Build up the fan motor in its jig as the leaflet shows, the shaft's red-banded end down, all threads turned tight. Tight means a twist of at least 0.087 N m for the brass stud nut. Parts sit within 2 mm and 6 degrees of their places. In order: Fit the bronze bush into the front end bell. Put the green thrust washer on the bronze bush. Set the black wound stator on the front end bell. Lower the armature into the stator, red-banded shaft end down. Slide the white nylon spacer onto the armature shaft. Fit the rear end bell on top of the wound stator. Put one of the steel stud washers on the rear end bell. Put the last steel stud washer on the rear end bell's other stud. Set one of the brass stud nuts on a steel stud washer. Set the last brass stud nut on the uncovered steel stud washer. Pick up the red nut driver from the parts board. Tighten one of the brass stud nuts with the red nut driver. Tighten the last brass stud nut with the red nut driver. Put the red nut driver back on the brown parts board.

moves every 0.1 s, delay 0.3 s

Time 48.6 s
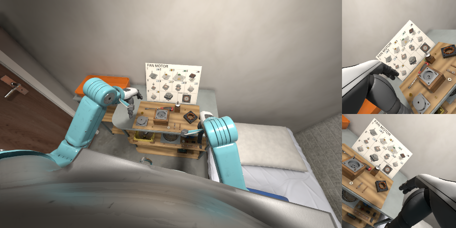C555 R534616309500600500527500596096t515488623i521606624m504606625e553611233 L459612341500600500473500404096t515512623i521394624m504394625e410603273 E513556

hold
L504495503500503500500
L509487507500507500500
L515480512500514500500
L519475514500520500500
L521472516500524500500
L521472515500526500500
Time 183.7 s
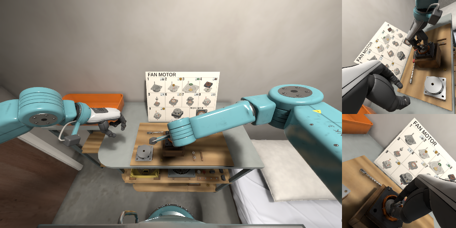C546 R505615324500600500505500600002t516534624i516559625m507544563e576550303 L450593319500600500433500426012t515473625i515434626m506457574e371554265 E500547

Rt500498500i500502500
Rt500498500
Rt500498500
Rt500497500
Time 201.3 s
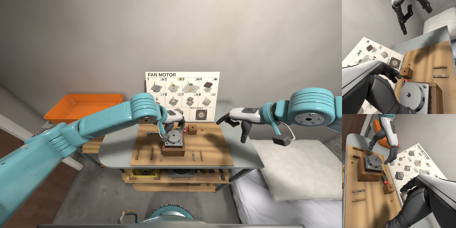C546 R560594315500600500438500579068t515491624i515604624m507543574e631536251 L505604324500600500426500433075t515498624i524408626m506408625e417575298 E500547

R496503500500502500500t500501501i500494502 L487497499
R490508499500506500500t500507501i500487502 L473495497500499500500
R482518499500513499500t500512501i500483497 L459492494500498500500
R476528498499519499500t500514501 L452491493500497500500e456488481
R473532498500524500500i500490488 L449491493500497500500
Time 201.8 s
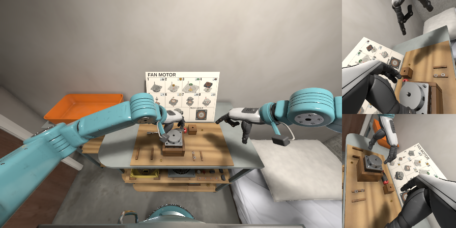C546 R559594315499600500439500579071t515488623i515604624m507543574e631536252 L503603324500600500426500433075t515498624i524408626m506408625e415575297 E500547

R473532499500527501500i501489485 L448490494500497500500
R474531499501528501500t500501497i501489488 L448490493499497500500
R474531499501528500500t500505493i501490494 L448490493499497501500
R473532499501528500500t501511486i501491499e454531543 L450491493499497501500
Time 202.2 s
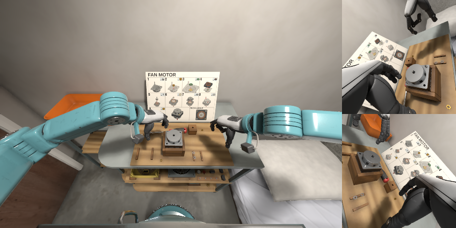C546 R551604315501600499460501592046t515503626i515585620m507543574e626539265 L484600322500600500429501430075t515498624i524408626m506408625e397571290 E500547

R473533499500527500500t501511484i502488500 L454492494500497500500
R474531499500523500500t501510488i501492500 L462493495
R478527498501518500500t501509494i501495500 L472494496
R486522499501511500500t501509498i500497500 L485497498
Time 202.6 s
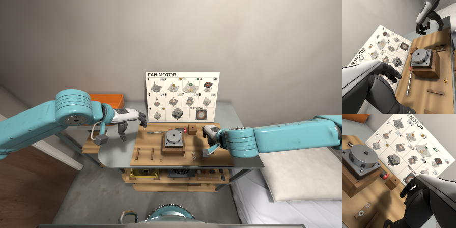C546 R539618315500600500500500600032t516510619i517571608m507543574e611551284 L462596320500600500432500427075t515498624i524408626m506408625e379563276 E500547

R493516500t501510500
R498509500500501500500t501509500
Rt499500499i500498499
Rt500499498i501496498m500500498
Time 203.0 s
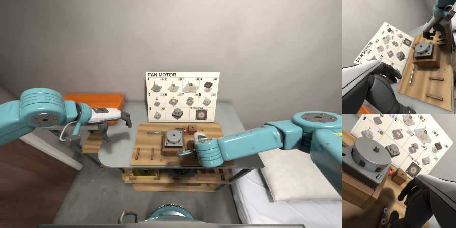C546 R530629315500600500526500596016t517522607i518563608m507543574e595564292 L450593319500600500433500426075t515498624i524408626m506408625e371556265 E500547

Rt500501500i500499500m500501500
Ri500501501
Rt500504501
R500501500t500500499i500500499
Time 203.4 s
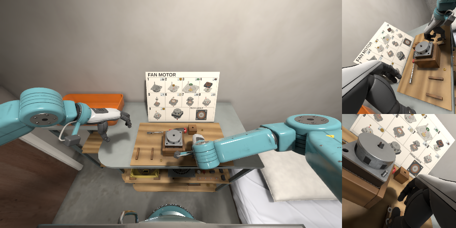C546 R530632315500600500527500596010t517527606i518560607m507543573e594566292 L450593319500600500433500426075t515498624i524408626m506408625e371556265 E500547

R500508500t500502499i500497499m500500499e499501501
R501515500t500502500i499500500m500500501e498504500
R501517500t500502500i500501501
R500515500
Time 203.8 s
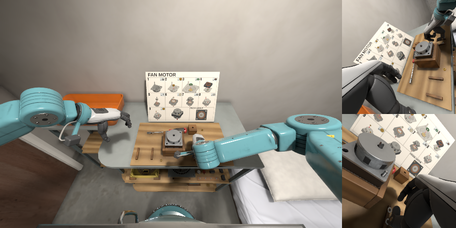C546 R530632315500600500527500596007t518531606i518561608m507544574e594566292 L450593319500600500433500426075t515498624i524408626m506408625e371556265 E500547

R500511500t500501500i500501500
R499508499
R500505500
R500503500
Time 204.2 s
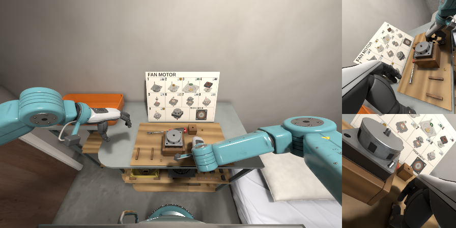C546 R530638315500600500527500596005t518532606i518561608m507544574e593568292 L450593319500600500433500426075t515498624i524408626m506408625e371556265 E500547

hold
hold
hold
R500499500
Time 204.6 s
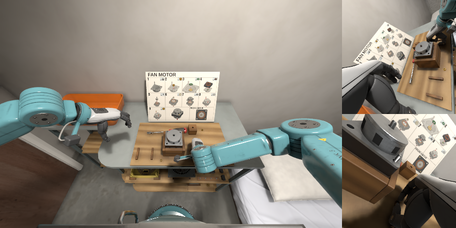C546 R530640315500600500527500596005t518533606i518561608m507544575e593569291 L450593319500600500433500426075t515498624i524408626m506408625e371556265 E500547

hold
R500499499
hold
R500500499
hold
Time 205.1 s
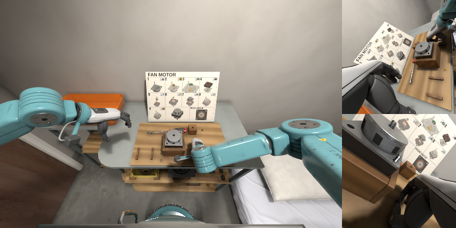C546 R530640315500600500527500596005t518533606i518561608m507544575e593569291 L450593319500600500433500426075t515498624i524408626m506408625e371556265 E500547

hold
hold
hold
R500501500
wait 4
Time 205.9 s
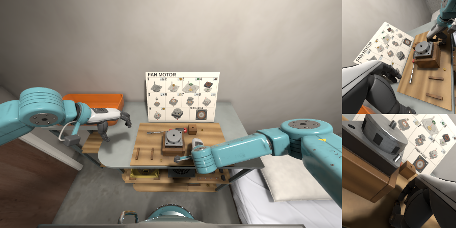C546 R530640314500600500527500596005t518533606i518561608m507544575e593569291 L450593319500600500433500426075t515498624i524408626m506408625e371556265 E500547

R500501500
hold
R500502500
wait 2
Rt500502500i500498500
Rt500504500i500496500
R500501499t500504500
Ri500496501
Rt500497500i500500501
R500501499499500500500t500500499i500498499m500500499
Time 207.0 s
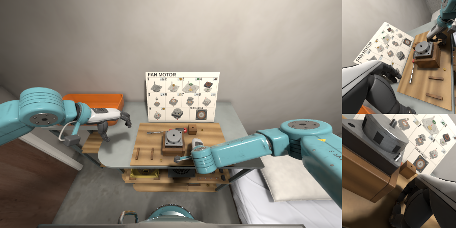C546 R530641314500600501527500596002t518534606i518559607m507544575e593570291 L450593319500600500433500426075t515498624i524408626m506408625e371556265 E500547

R500502499t501502498i501497498m500500497
hold
R500501500m500500497
Rt500503499m500500497
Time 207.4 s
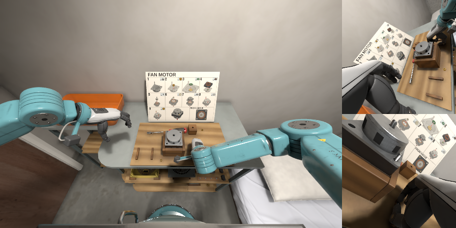C546 R530640314500600500527500596001t517535606i518558608m507544574e593570291 L450593319500600500433500426075t515498624i524408626m506408625e371556265 E500547

Rm500500497
R500500500m500500497
R500497500
R500493500500499500500m500500497
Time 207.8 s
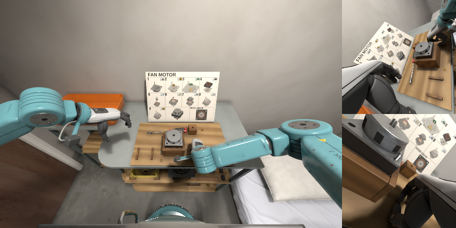C546 R530641314500600500527500596001t518535606i519557607m507544570e593570291 L450593319500600500433500426075t515498624i524408626m506408625e371556265 E500547

R500487500500493500500
R500482500500485500500
R499479501500477500500i500497499m500500498
R499478501500472500500e522471497
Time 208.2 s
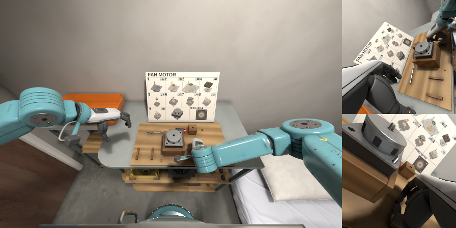C546 R530639314499600500526500597001t518535606i519557607m507544567e593569291 L450593319500600500433500426075t515498624i524408626m506408625e371556265 E500547

R499479500500469500500e524468495
R499480500500468500500e523470492
R498482500500468500500e521470492
R498483500500468501500e516470492
